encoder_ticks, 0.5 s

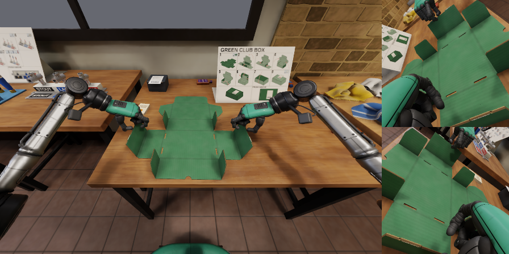R joints 50 48 -27 94 94 -81 -52, 533 -206 72, 3 13 -99, 22 97 13, 15, tips 17 27 103, 17 70 108, 6 43 75, -10 40 66, -21 39 60. L joints 50 41 -20 90 88 -90 -55, 541 213 73, 3 -11 -99, -17 98 -12, 15, tips 17 -26 103, 17 -69 108, 6 -44 75, -10 -40 66, -22 -39 60. Torso joints 174. Base. Head 0 32. Camera 181 0 440, 71 0 -70, 0 -100 0
2622,2598,1741,3119,3116,1123,1460,15,17,27,103,17,70,108,6,43,75,-10,40,66,-21,39,60,2616,2517,1819,3073,3046,1025,1417,15,17,-26,103,17,-69,108,6,-44,75,-10,-40,66,-22,-39,60,174,0,0,2048,2047,2415

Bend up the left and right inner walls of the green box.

2641,2510,1671,3149,3025,1173,1548,14,19,28,105,17,70,108,6,43,75,-10,40,66,-21,38,59,2612,2446,1756,3115,2975,1085,1490,15,17,-26,106,17,-69,108,6,-43,75,-10,-40,66,-21,-39,60,174,0,0,2048,2047,2416
